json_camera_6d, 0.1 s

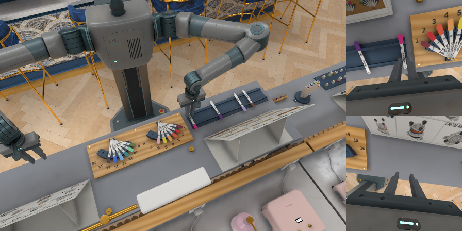R -589 187 1006, -1 54 84, -92 34 -22, 38. L 87 -11 1227, -1 53 85, -92 33 -21, 17. Base. Camera 1067, 1 -53 -85
{"right": {"position": [-0.589, 0.187, 1.006], "rotation": [0.402, 0.775, -0.489, -0.916, 0.336, -0.221], "gripper": 0.038}, "left": {"position": [0.087, -0.011, 1.227], "rotation": [0.389, 0.780, -0.490, -0.921, 0.326, -0.212], "gripper": 0.017}, "base": [0.000, 0.000, 0.000]}

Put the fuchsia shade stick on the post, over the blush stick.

{"right": {"position": [-0.589, 0.187, 1.006], "rotation": [0.402, 0.775, -0.489, -0.916, 0.336, -0.221], "gripper": 0.038}, "left": {"position": [0.086, -0.010, 1.228], "rotation": [0.389, 0.780, -0.490, -0.921, 0.326, -0.212], "gripper": 0.017}, "base": [0.000, 0.000, -0.001]}
